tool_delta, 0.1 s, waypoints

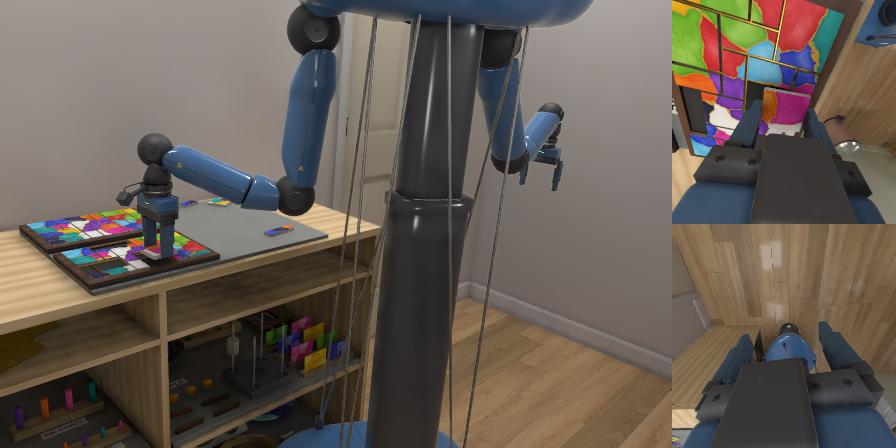R 682 400 1816, 0 100 0, 80 0 -60, 94. L -378 474 1244, 0 100 1, 74 1 -67, 60. Base. Camera 532, 2 30 95, 100 -6 0

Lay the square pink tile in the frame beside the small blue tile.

R501500501500500500500 L494503506500499508494 B500500500
